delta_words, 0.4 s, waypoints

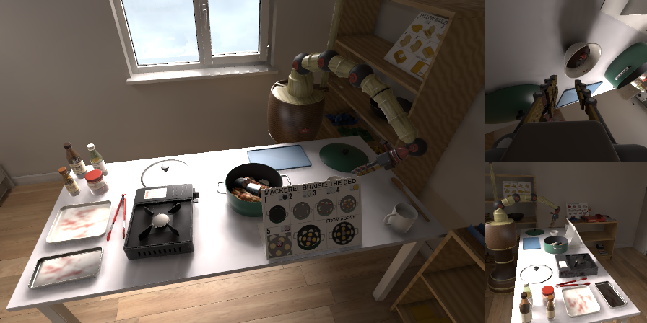R 566 897 1017, -61 74 28, -75 -43 -50, 38. Base. Camera 1022, 0 63 77, 100 1 0

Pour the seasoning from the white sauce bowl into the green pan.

R left 1 down 4 tipaway 0 B500500500
